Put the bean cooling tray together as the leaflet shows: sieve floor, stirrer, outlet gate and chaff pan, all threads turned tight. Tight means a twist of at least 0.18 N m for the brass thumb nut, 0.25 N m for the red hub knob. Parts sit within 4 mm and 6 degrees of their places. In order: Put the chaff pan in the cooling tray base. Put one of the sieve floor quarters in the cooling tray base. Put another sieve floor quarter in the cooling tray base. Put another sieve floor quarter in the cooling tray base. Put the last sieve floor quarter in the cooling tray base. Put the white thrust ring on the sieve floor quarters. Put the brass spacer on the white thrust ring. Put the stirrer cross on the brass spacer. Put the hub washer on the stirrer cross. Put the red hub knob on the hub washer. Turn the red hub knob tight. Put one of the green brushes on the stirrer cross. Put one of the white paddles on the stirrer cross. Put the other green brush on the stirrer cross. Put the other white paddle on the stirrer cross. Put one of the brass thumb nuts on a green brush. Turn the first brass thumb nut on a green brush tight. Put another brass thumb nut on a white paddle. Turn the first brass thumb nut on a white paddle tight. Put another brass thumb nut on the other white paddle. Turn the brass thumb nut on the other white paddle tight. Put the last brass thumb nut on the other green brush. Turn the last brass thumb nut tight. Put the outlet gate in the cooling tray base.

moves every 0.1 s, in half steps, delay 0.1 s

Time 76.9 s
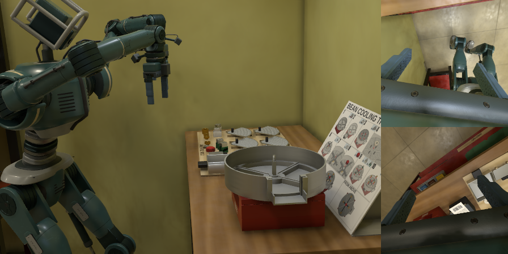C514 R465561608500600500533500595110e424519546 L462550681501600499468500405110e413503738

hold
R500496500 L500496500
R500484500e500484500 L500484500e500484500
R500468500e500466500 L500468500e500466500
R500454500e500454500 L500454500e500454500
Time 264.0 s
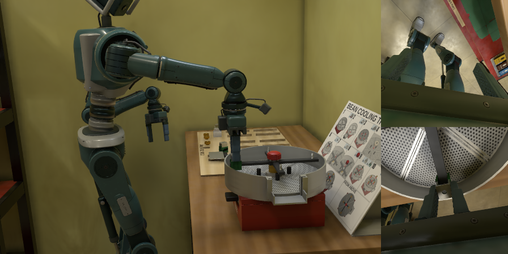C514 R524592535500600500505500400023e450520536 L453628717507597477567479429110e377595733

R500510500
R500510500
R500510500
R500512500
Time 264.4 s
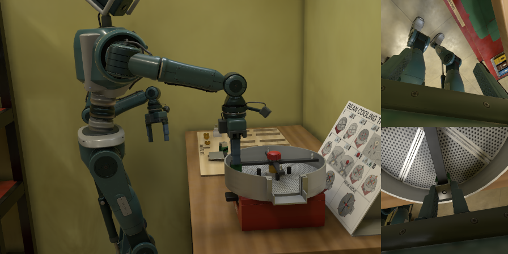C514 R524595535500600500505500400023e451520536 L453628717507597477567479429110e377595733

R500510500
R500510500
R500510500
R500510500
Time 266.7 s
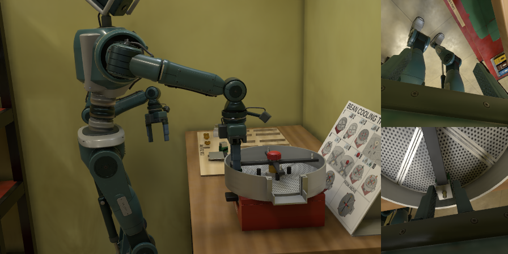C514 R524598535500600500505500400031e451520536 L453628717507597477567479429110e377595733

R499454503500496500500
R502440516500472500500
R506440536500444500500
R513454566501424502500
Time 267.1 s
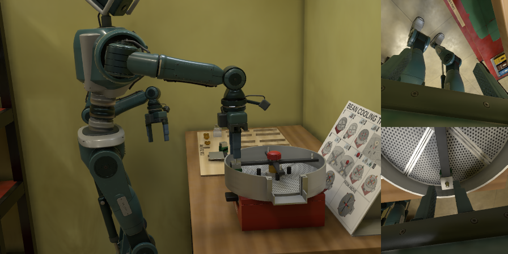C514 R524585541501600500531500405031e449519536 L453628717507597477567479429110e377595733

R517470592501412502500
R520486615500408500500
R522496625500408500500
R522502627501408502500
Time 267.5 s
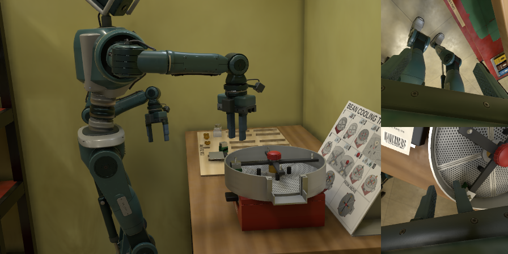C514 R528582561500600500578500438031e456521537 L453628717507597477567479429110e377595733

R523502629501408502500
R522502627500410500500
R522500627500410500500
R521500627501410502500e583518542
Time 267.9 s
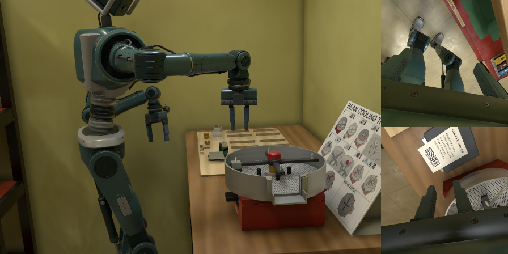C514 R532583588500600500600500500031e472526543 L453627717507597477567479429110e377595733

R523500629503408501500e588510553
R523500629502408499500e588514564
R523502629500408500500e584518570
R522502627500410500500e581514580
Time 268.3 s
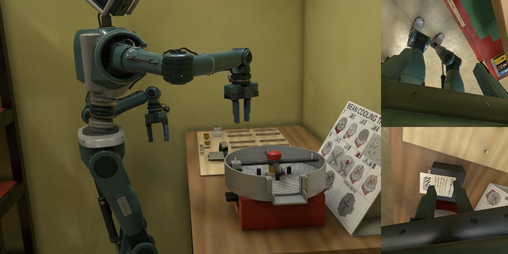C514 R537583619500600500572500569031e490529556 L453627717507597477567479429110e377594733

R523502629500408500500e579508589
R521500627500408500500
R521500629502408499500
R522500627502410499500
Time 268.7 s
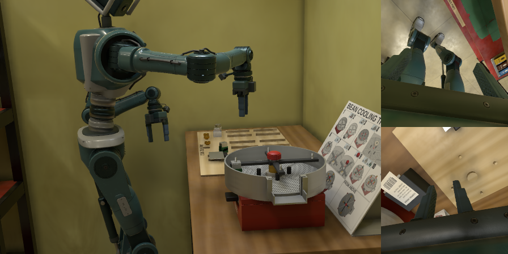C514 R541583642500600500522500598031e506531576 L453628717507597477567479429110e377595733

R522502625500410500503
R519500619500414500500
R518500605500424500500
R515500580502442499500
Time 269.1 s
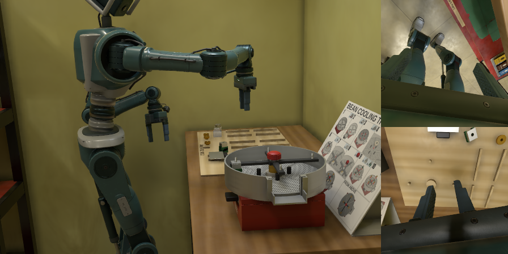C514 R546583669500600499456500590034e514531599 L453628717507597477567479429110e377595733

R511500554502460499500
R506500526502480499500
R503500507
hold
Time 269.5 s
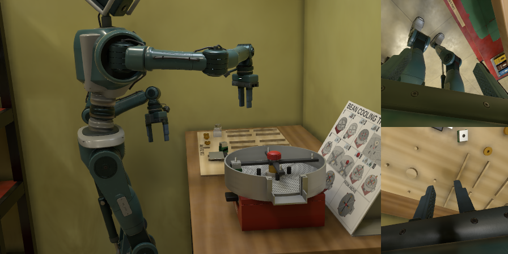C514 R547583675500600500445500583034e515530606 L453628717507597477567479429110e377595733

hold
R500500500500500500500 B500500501
B501502507
B503504520
B504508536
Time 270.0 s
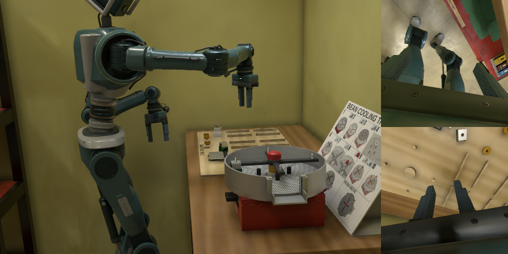C514 R547583681500600500442500581034e516530609 L452627720507597478570479432110e376595733

B506511550
B507514560
B508515568
B508516574
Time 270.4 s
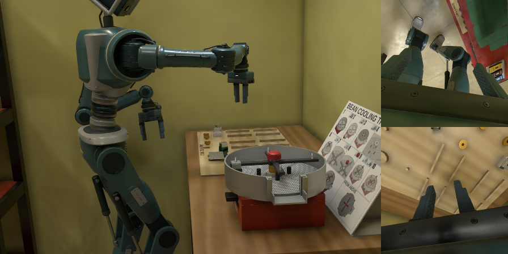C514 R543583707500600500430500571034e525530634 L444628731511597479579479443110e366595732

B509517576
B509517574
B508515570
B507513563
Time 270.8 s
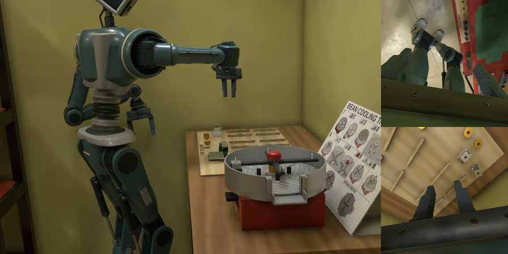C514 R530583747500600500415500553034e530530667 L428628746516597482591479464110e353595729

B506511553
B505509539
B503506525
hold
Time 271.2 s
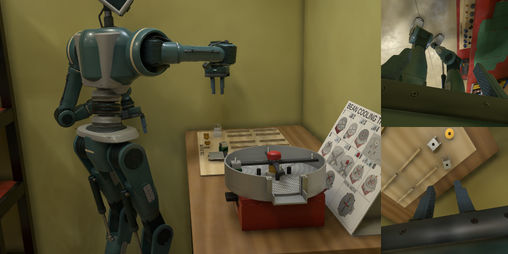C514 R522583763500600500410500544034e529530687 L420628751517597484594479474110e347595726

hold
hold
hold
hold
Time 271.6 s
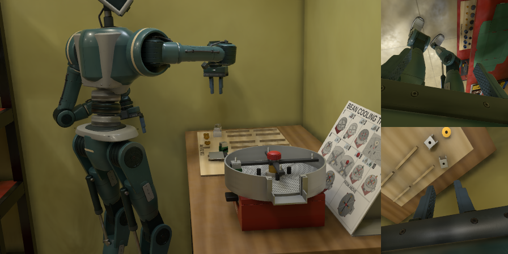C514 R522583762500600500410500544034e529530687 L420628751517597484594479473110e347595726

R500522500
R500548498
R500572498
R500584498
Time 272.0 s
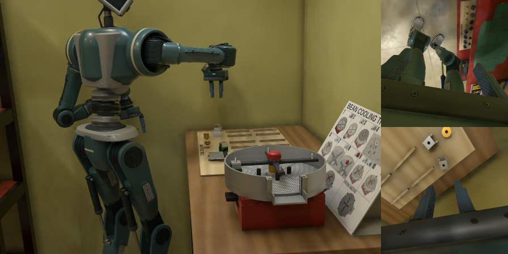C514 R522592762500600500410500544034e529534687 L420628751517597484594479473110e347595726

R500592498
R500590498
R500576498
R500558500
